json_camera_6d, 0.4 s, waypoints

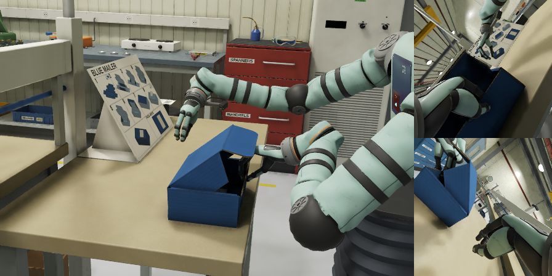R -69 -2 1237, -28 96 0, -27 -8 -96, 7, tips 13 29 105, 18 49 106, 3 49 105. L 99 93 1065, -48 81 34, 79 57 -24, 0, tips 12 -37 103, 17 -49 105, 2 -45 105. Base. Camera 1255, 4 -96 -29
{"right": {"position": [-0.069, -0.002, 1.237], "rotation": [0.923, 0.266, -0.278, -0.267, -0.077, -0.961], "gripper": 0.007, "thumb": [0.013, 0.029, 0.105], "index": [0.018, 0.049, 0.106], "middle": [0.003, 0.049, 0.105]}, "left": {"position": [0.099, 0.093, 1.065], "rotation": [0.386, -0.160, 0.908, 0.790, 0.565, -0.237], "gripper": 0.000, "thumb": [0.012, -0.037, 0.103], "index": [0.017, -0.049, 0.105], "middle": [0.002, -0.045, 0.105]}, "base": [0.000, 0.000, 0.000]}

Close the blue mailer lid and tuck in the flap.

{"right": {"position": [-0.068, -0.002, 1.236], "rotation": [0.923, 0.266, -0.278, -0.267, -0.077, -0.961], "gripper": 0.007, "thumb": [0.013, 0.029, 0.105], "index": [0.018, 0.049, 0.106], "middle": [0.003, 0.049, 0.105]}, "left": {"position": [0.099, 0.093, 1.065], "rotation": [0.386, -0.159, 0.909, 0.790, 0.565, -0.237], "gripper": 0.010, "thumb": [0.013, -0.028, 0.104], "index": [0.017, -0.057, 0.105], "middle": [0.003, -0.054, 0.106]}, "base": [0.000, 0.000, 0.000]}
